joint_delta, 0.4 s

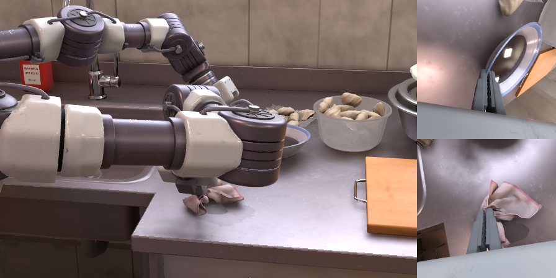R joints 80 22 -91 106 -57 -34 122, 560 34 5, 46 38 -80, 64 -77 0, 3. L joints 90 14 -118 24 -42 47 154, 763 176 34, 29 -49 -82, 42 -71 57, 2. Torso joints 686. Camera -139 -1018 627, 53 77 -37, 82 -57 -2

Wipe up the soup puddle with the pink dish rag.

R498517509445530542431497 L500500500499501502501498
